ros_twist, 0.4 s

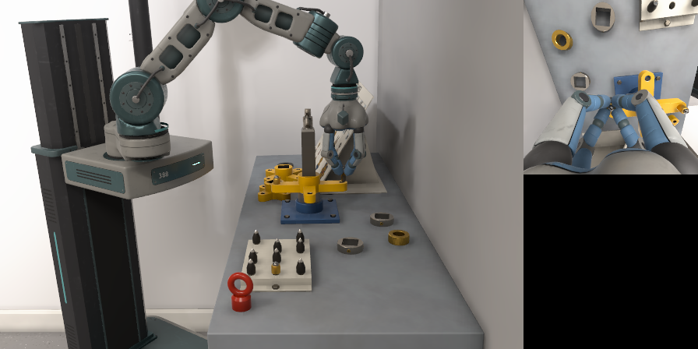R 534 216 133, 0 0 -100, -95 31 0, 10, tips 0 -14 157, 15 0 156, 0 15 157, -15 0 157. Base. Camera 1111 -841 482, -59 76 -29, 80 60 -4

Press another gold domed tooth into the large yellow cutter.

twist: {linear: {x: -0.062, y: 0.084, z: -0.017}, angular: {x: 0.00, y: -0.01, z: 0.22}}
gripper: {position: 0.000}
thumb: {thumb_x: 0.000, thumb_y: 0.000, thumb_z: 0.000}
index: {index_x: 0.000, index_y: 0.000, index_z: 0.000}
middle: {middle_x: 0.000, middle_y: 0.000, middle_z: 0.000}
ring: {ring_x: 0.000, ring_y: 0.000, ring_z: 0.000}
cmd_vel: {linear: {x: 0.000, y: 0.000}, angular: {z: 0.000}}
